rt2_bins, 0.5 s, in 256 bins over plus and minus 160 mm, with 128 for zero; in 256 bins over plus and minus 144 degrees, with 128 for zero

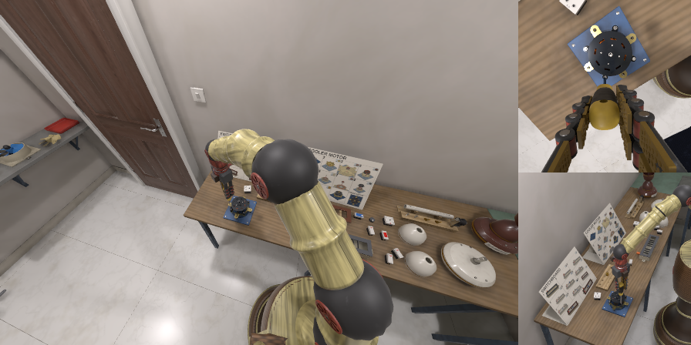R 521 392 239, 0 0 -100, -69 -72 0, 31. Base. Camera 55 202 958, 64 4 -77, 7 -100 0

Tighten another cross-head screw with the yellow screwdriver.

0 128 129 124 128 128 135 213 128 128 128
